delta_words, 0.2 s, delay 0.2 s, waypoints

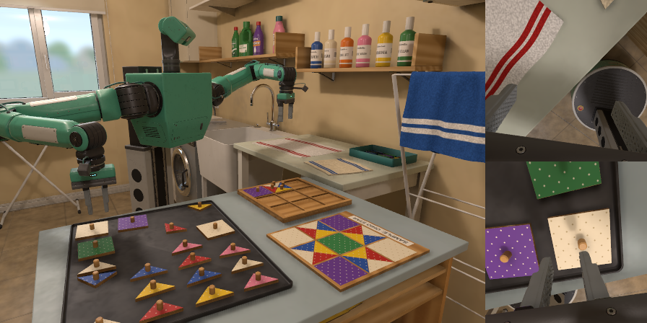R -412 368 856, 0 100 1, -91 1 -40, 31. L 212 217 1611, 0 100 0, -50 0 -87, 110. Base. Camera 439, 0 26 96, 100 1 0

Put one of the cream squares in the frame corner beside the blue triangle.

R left 19 down 13 near 7 tipnear 1 ccw 1 L right 1 B500500500
